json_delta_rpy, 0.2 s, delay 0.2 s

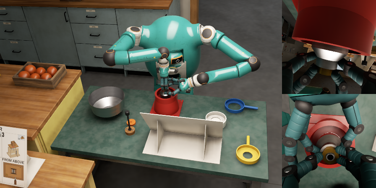R 326 -28 917, 1 0 -100, 100 -4 1, 23, tips 0 -20 145, 12 20 146, -12 21 146. L 332 -22 894, 0 -94 -34, 98 6 -17, 63, tips 0 26 145, 12 -31 146, -12 -79 144. Base. Camera 1942 120 2101, -78 -15 -60, -11 99 -9

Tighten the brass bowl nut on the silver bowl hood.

{"right": {"position": {"x": 0.1, "y": 0.0, "z": 0.8}, "rotation": {"roll": 0.0, "pitch": -0.1, "yaw": -4.2}, "grip": 0.07}, "left": {"grip": 0.38}}
